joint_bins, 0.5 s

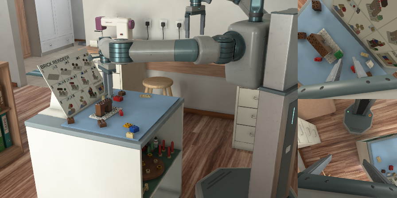R joints 117 33 -89 110 -64 97 -102, 507 -127 330, 0 0 -100, 0 100 0, 128. L joints 94 59 -99 90 92 -84 -72, 629 445 87, 0 0 -100, 98 -22 0, 41. Torso joints 591. Camera -719 1439 685, 67 -65 -36, -70 -72 -2

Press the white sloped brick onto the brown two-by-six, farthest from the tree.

128 128 128 128 128 128 128 255 121 105 133 106 127 128 54 82 128
